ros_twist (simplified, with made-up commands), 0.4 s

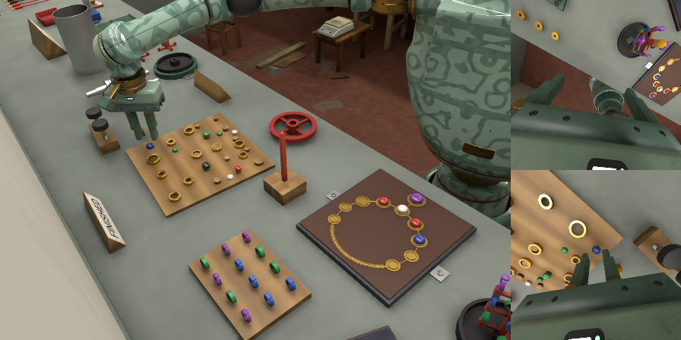R 486 -625 907, 0 0 -100, 48 -88 0, 25. L 457 242 1087, 0 0 -100, 0 -100 0, 110. Base. Camera 944 49 1450, -58 -47 -66, -57 82 -8

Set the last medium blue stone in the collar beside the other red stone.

right_twist: {linear: {x: 0.000, y: -0.001, z: -0.019}, angular: {x: 0.00, y: 0.00, z: 0.00}}
right_gripper: {position: 0.025}
left_twist: {linear: {x: 0.000, y: 0.000, z: 0.000}, angular: {x: 0.00, y: 0.00, z: 0.00}}
left_gripper: {position: 0.110}
cmd_vel: {linear: {x: 0.000, y: 0.000}, angular: {z: 0.000}}
